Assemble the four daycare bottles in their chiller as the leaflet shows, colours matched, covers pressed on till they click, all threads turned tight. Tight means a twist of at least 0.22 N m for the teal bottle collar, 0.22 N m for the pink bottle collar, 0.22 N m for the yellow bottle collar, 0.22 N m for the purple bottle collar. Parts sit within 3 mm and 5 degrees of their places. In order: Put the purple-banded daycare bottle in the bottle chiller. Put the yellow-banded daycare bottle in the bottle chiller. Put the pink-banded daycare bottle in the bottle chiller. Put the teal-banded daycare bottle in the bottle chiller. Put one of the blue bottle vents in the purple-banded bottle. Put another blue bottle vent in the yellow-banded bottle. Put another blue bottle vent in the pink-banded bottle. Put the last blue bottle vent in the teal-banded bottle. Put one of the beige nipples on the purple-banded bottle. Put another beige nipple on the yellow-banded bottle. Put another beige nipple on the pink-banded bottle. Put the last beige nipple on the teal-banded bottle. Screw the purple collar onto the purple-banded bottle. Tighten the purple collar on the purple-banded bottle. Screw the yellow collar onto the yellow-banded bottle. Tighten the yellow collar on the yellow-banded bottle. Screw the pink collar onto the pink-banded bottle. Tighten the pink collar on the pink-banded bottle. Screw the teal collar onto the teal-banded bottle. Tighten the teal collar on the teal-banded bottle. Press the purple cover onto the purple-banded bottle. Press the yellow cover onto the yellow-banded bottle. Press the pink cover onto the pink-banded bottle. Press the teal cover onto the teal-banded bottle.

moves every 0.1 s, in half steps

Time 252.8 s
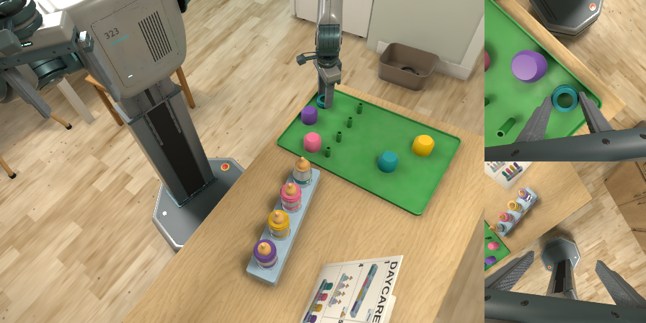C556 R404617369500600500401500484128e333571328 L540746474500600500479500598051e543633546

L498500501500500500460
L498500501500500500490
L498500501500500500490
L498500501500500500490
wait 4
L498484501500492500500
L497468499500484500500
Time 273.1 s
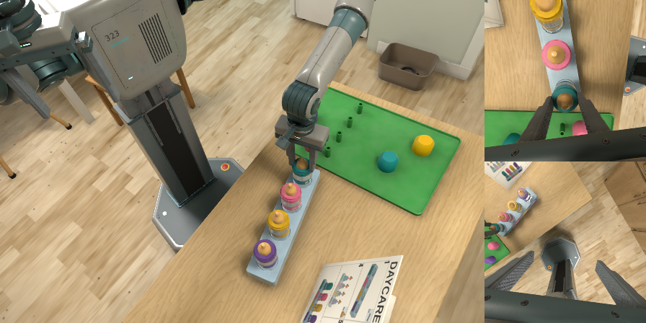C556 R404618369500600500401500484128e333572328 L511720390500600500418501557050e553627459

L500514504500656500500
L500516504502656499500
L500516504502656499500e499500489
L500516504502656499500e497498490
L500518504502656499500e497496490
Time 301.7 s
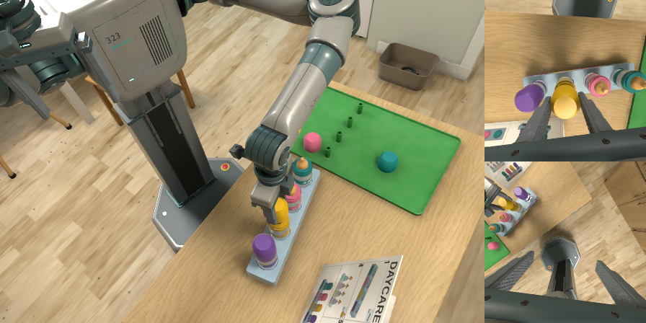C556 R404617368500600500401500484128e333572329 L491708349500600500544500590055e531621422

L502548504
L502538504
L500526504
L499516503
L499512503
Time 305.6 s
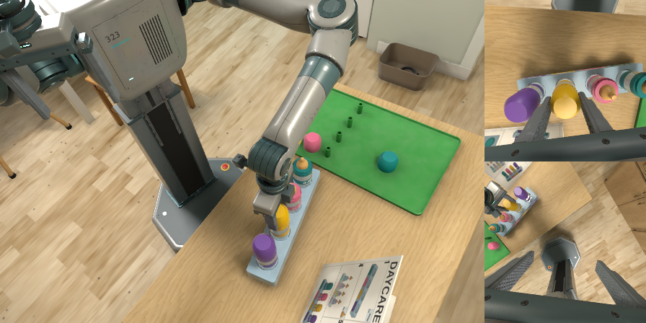C556 R404618368500600500401500484128e333572328 L491716349500600500544500590055e531626421

L501508502
hold
L502506504500500500514
hold
L500500504
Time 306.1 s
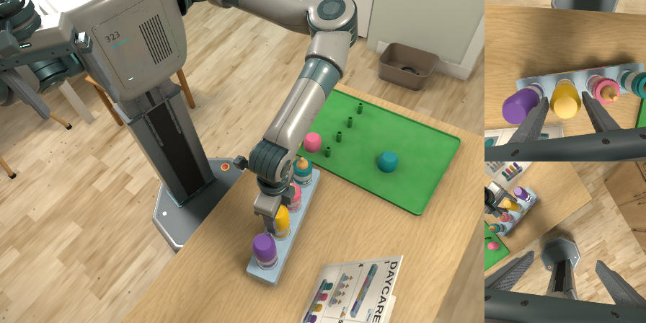C556 R404617368500600500401500484128e333572328 L491718349500600500544500590069e531627421

hold
L499494503
L499472503
L499446503
L501408506e505446509
L502384517e509430518
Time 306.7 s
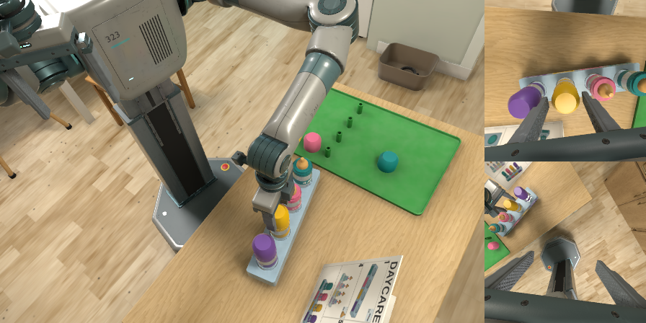C556 R404618368500600500401500484128e333572328 L491711349500600500544500590069e531624422

L508384545e526428541
L511402576e538436559
L517450609
L521496627
L524534636
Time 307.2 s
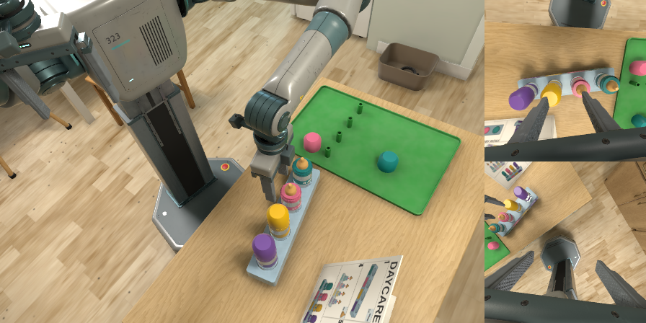C556 R404618369500600500401500484128e333572329 L493695363501600500544500590069e539612434

L528552639
L530558638e559530603
L535560635e553528605
L541560634
L548560630
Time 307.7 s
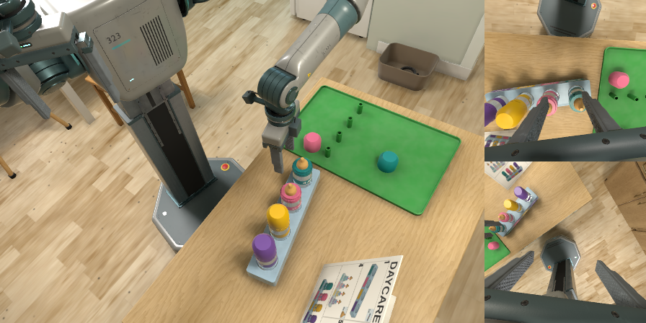C556 R404618369500600500401500484128e333573329 L500706389500600500544500590069e550617454

L557560626
L566560621
L573562617
L574564615e522536633
L573570609e515534628
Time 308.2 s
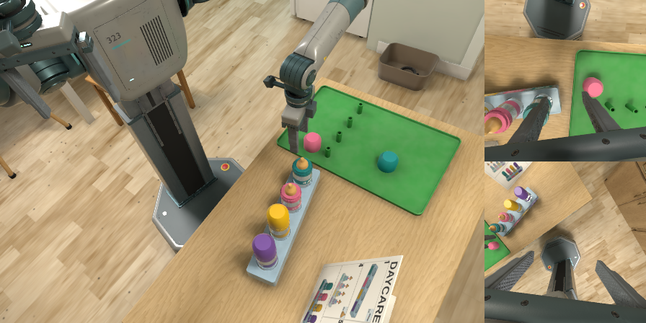C556 R404617369500600500401500484128e333573329 L512719412500600500544500590069e557625480

L567576602e507532616
L554576580
L537568557
L519546533
L508526516
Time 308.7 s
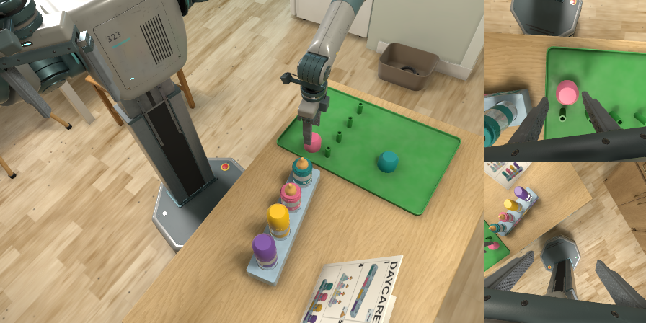C556 R404617369500600500401500484128e333572329 L522732427500600500544500590069e558631497

L501508506499500498500
hold
L498498501
hold
hold
hold
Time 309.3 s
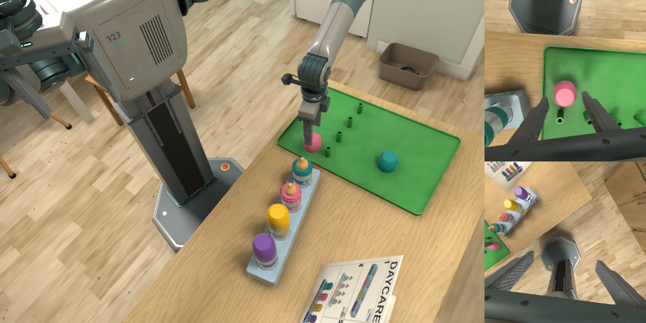C556 R404617369500600500401500484128e333572329 L523734428500600500544500590069e558632498

L497498499
L496498497
hold
hold
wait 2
L499518503
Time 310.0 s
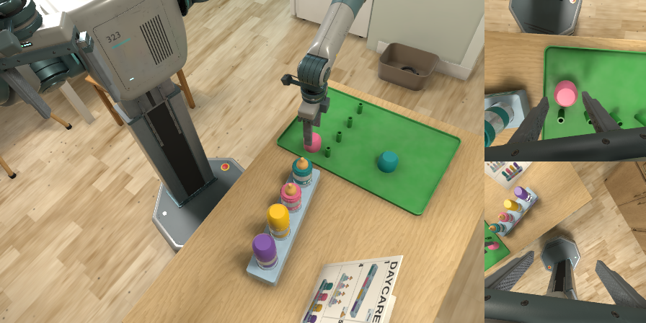C556 R404617369500600500401500484128e333572329 L523734428500600500544500590069e558632497

L499536503
L499556503
L501562502
L499556503
L499544503
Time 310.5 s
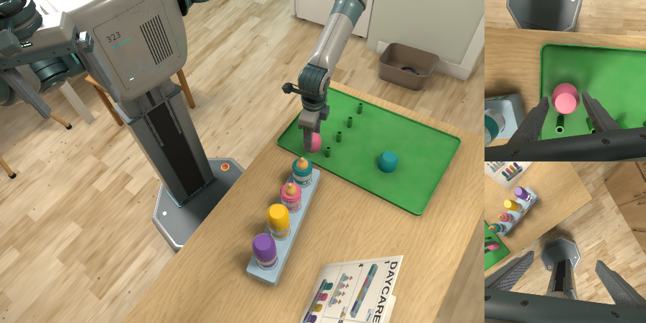C556 R404617369500600500401500484128e333572329 L523743428500600500544500590069e557637495

L498526501
L498512501
hold
L498500501500500500497
L498498501500500500496
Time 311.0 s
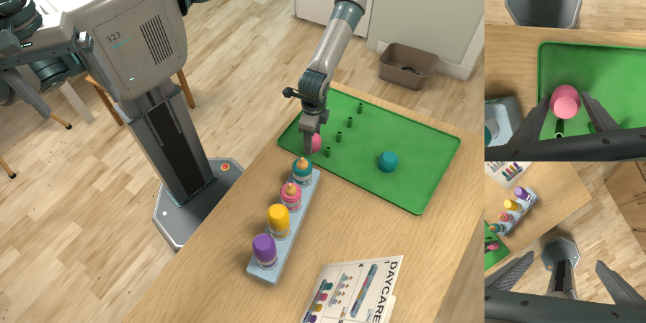C556 R404617369500600500401500484128e333572329 L523747428500600500544500590066e557639494

hold
L498498501500500500497
hold
L499498503500500500497
hold
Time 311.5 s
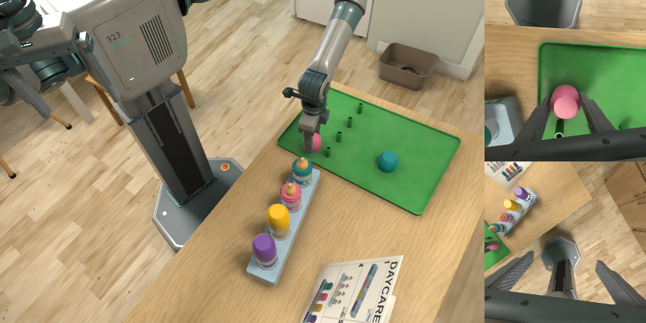C556 R404617369500600500401500484128e333572329 L523747428500600500544500590059e557639494

L499498503500500500497
L498498501
L498498501500500500497
hold
hold
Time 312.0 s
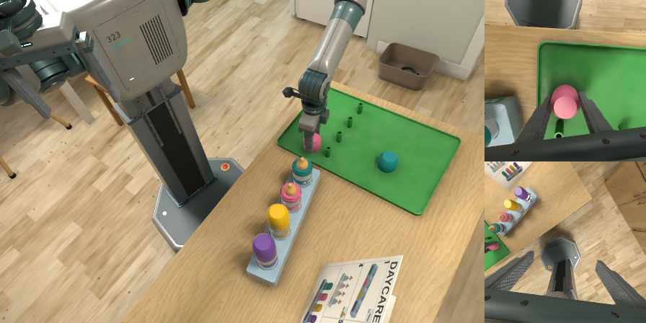C556 R404617369500600500401500484128e333572329 L523747428500600500544500590055e557639495

hold
hold
L498474501
L497446499
L496408493e503452505
L493382486e504436503
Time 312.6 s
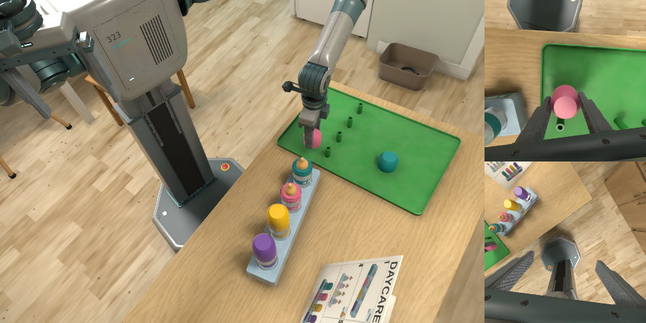C556 R404618369500600500401500484128e333572329 L523738427500600500544500590055e558636496

L487366475e504430491
L482362462e500428475
L475368443
L467380425
L461396405
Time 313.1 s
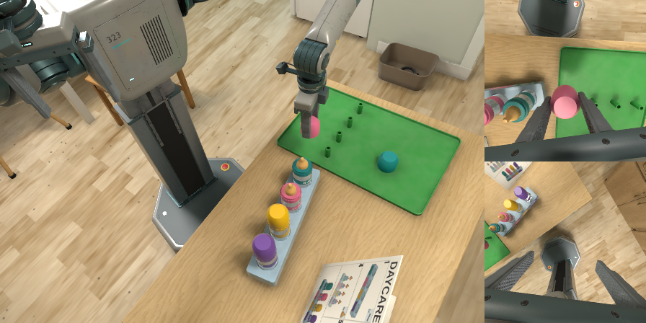C556 R404617369500600500401500484128e333573329 L519713417500600500544500590055e558623491

L457414392
L450434379
L446452372e471468359
L446466368e463476357
L445476366e458486360
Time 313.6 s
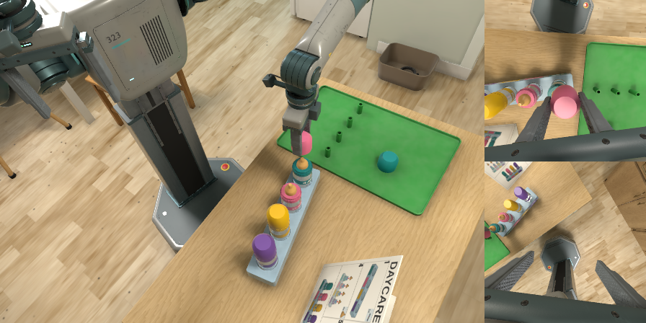C556 R404617369500600500401500484128e333572329 L510702393500600501544499590055e554615466

L444486364e450494361
L447496370
L455514393
L468526422
L481526456
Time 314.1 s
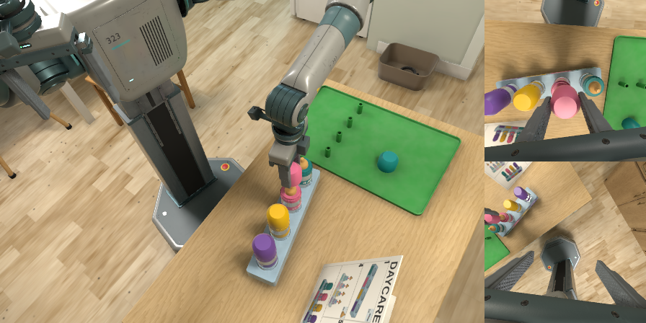C556 R404618368500600500401500484128e333572329 L501703371500600501544499590055e545615443

hold
hold
hold
hold
hold
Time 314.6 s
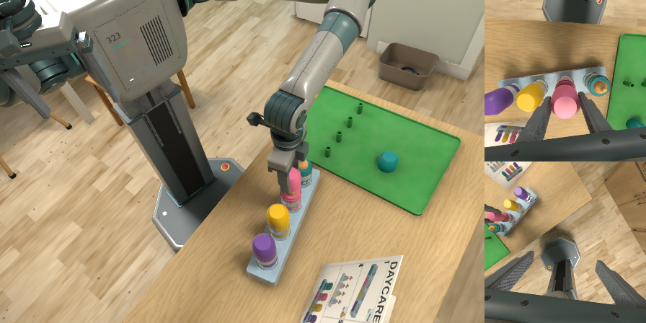C556 R404617369500600500401500484128e333572329 L501705369500600500544500590055e544617440

hold
hold
L500500504
L501498506
hold
hold
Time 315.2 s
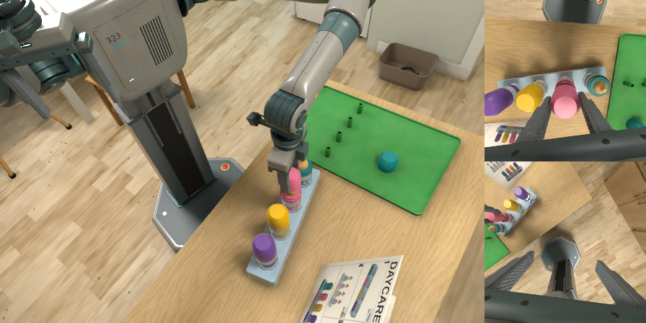C556 R404618369500600500401500484128e333572329 L501705370500600500544500590055e544617440

hold
hold
L499516503
L499534503
L499548503
L501548502
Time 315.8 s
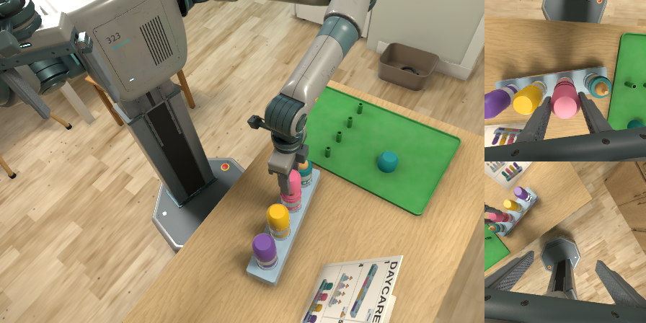C556 R404618369500600500401500484128e333572329 L501709370500600500544500590055e544620440

L501538502
L499526503
L499516503
L499512503
L499512503e498502496
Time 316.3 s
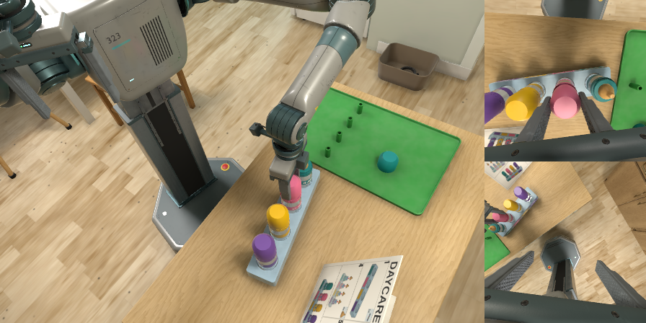C556 R404618369500600500401500484128e333572329 L501715370500600500544500590056e544623439

L499510503500500500496e498500496
L499506503500500500509e498502496
hold
hold
hold
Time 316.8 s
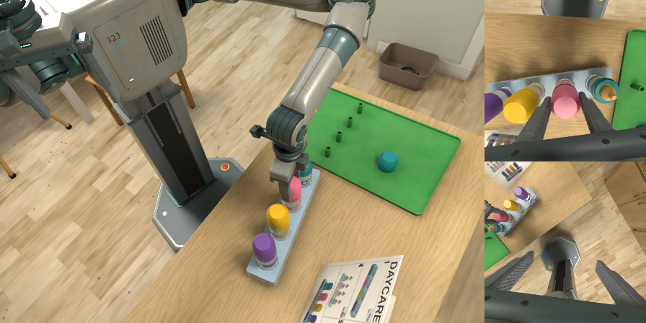C556 R404618369500600500401500484128e333572329 L501716370500600500544500590056e544624439

hold
hold
L499500503500500500490
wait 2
L499502503
L499510503
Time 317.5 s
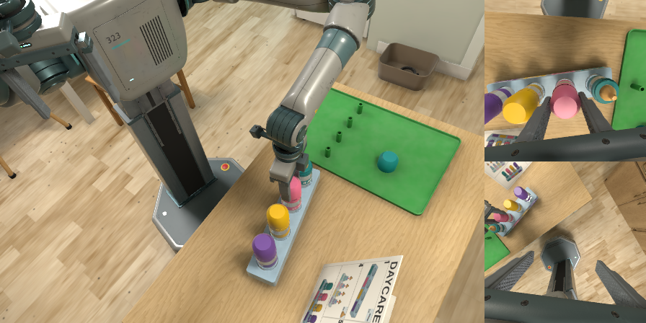C556 R404618369500600500401500484128e333572329 L501717370500600501544500590055e544624439

L499520503
L501526502
L501534502
hold
hold
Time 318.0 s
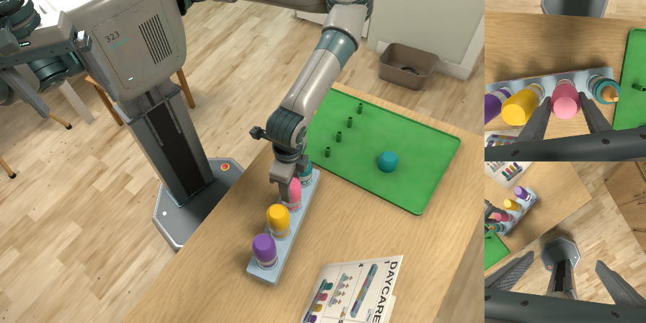C556 R404617369500600500401500484128e333572329 L501718370500600500544500590056e543625438

L502532504
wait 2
L500516504
L500506504
L500496504
L500488504
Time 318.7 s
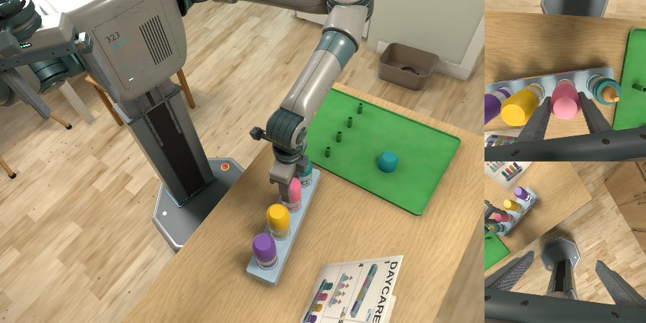C556 R404618368500600500401500484128e333573328 L501718369500600500544500590055e543625439

L498486505
hold
hold
hold
hold
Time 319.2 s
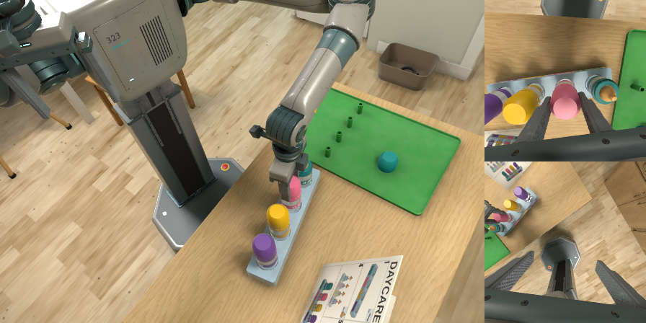C556 R404617369500600500401500484128e333572329 L501717370500600500544500590055e544624439

hold
L501504502
L501510502
hold
L501506502498500501514
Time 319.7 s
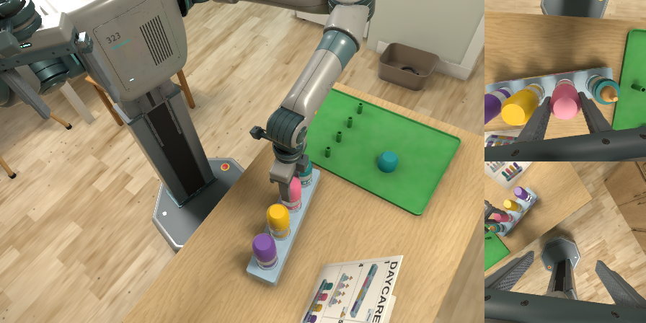C556 R404617369500600500401500484128e333572329 L501718370500600501544499590055e544625439

hold
hold
hold
L499494503
L499472503e495480496
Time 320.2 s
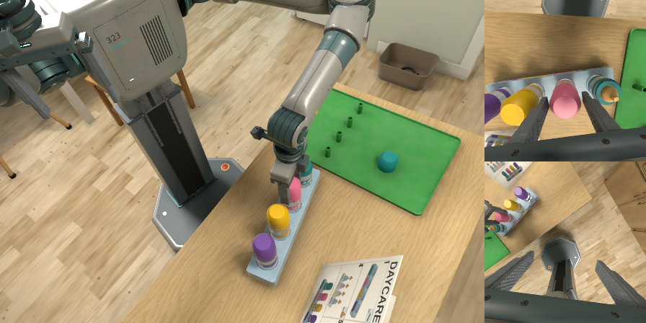C556 R404617369500600500401500484128e333572329 L501718370500600500544500590069e544626439

Re505504497 L499442503
L505404504
L515380510
L546404523
L581444539
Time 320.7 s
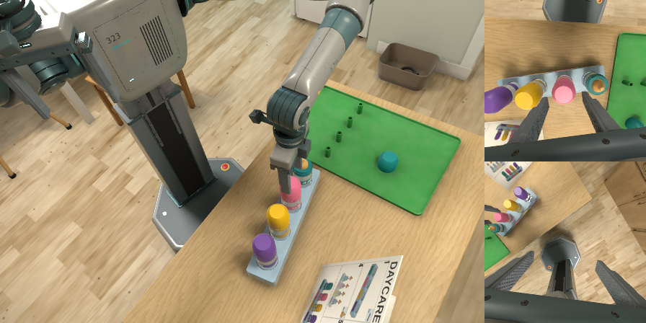C556 R404617368500600500401500484128e333573329 L503702370500600500544500590069e545615443

L610496550
L627532557
L633552559e536534581
L633560559
L631560560501500497500
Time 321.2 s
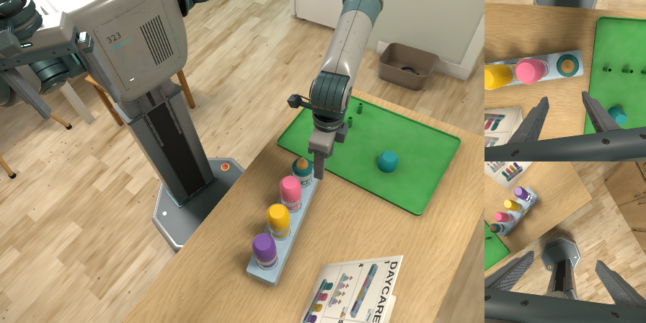C556 R404617369500600500401500484128e333573329 L527706380499600500544500590069e552619459

L629562561
L631562560e518536565
L633562559e515534558
L633562559e512534553
L632560557e508536550
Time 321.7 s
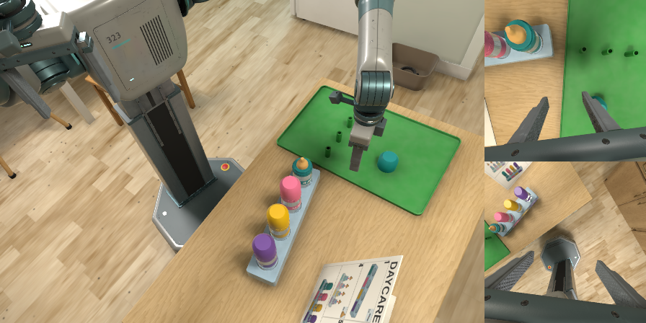C556 R404617369500600500401500484128e333573329 L552719391500600500544500590069e556626473

L630562558e506538537
L625560556e504538529
L605560549e501536515
L578556536
L545540521
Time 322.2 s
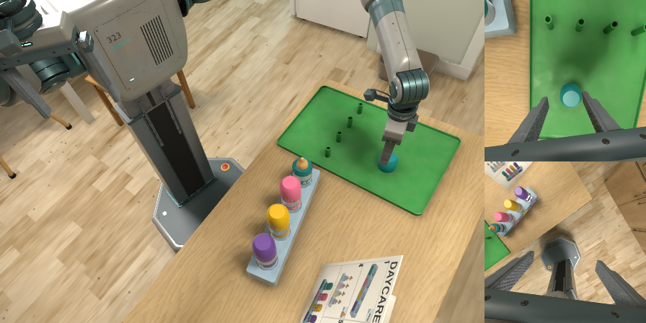C556 R404617369500600500401500484128e333572329 L575731402499600500544500590069e557633479

hold
hold
hold
hold
hold
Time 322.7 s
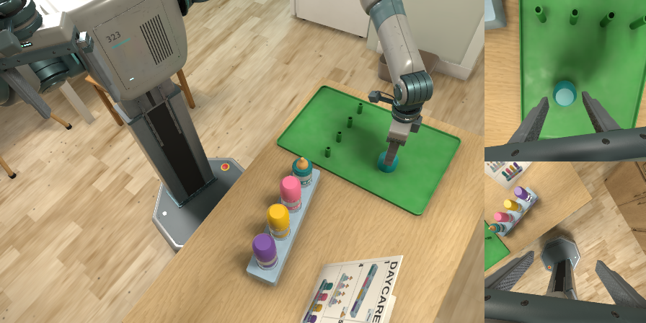C556 R404617369500600500401500484128e333572328 L578734403500600500544500590069e557634479

hold
hold
L497496499
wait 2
L497516499
L497536499
